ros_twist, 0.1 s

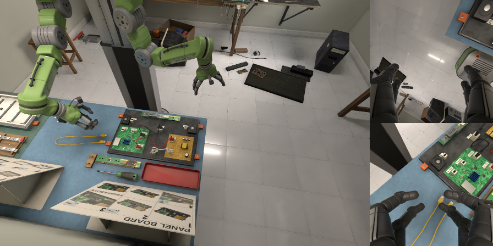R 391 -15 114, -36 34 -87, 69 72 0, 44, tips 18 -30 130, 18 30 131, -18 23 147, -18 -23 146. L 127 524 175, -17 20 -96, 35 -90 -25, 126, tips 18 74 147, 18 -74 147, -18 -74 147, -18 74 147. Base. Camera 799 501 825, -55 -8 -83, -16 99 1

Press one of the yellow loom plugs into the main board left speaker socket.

right_twist: {linear: {x: 0.048, y: -0.025, z: -0.042}, angular: {x: 0.57, y: 0.43, z: -0.66}}
right_gripper: {position: 0.044}
right_thumb: {thumb_x: 0.000, thumb_y: 0.000, thumb_z: 0.000}
right_index: {index_x: 0.000, index_y: 0.000, index_z: 0.000}
right_middle: {middle_x: 0.000, middle_y: 0.000, middle_z: 0.000}
right_ring: {ring_x: 0.000, ring_y: 0.000, ring_z: 0.000}
left_twist: {linear: {x: 0.000, y: 0.000, z: 0.000}, angular: {x: 0.00, y: 0.00, z: 0.00}}
left_gripper: {position: 0.126}
left_thumb: {thumb_x: 0.000, thumb_y: 0.000, thumb_z: 0.000}
left_index: {index_x: 0.000, index_y: 0.000, index_z: 0.000}
left_middle: {middle_x: 0.000, middle_y: 0.000, middle_z: 0.000}
left_ring: {ring_x: 0.000, ring_y: 0.000, ring_z: 0.000}
cmd_vel: {linear: {x: 0.000, y: 0.000}, angular: {z: 0.00}}
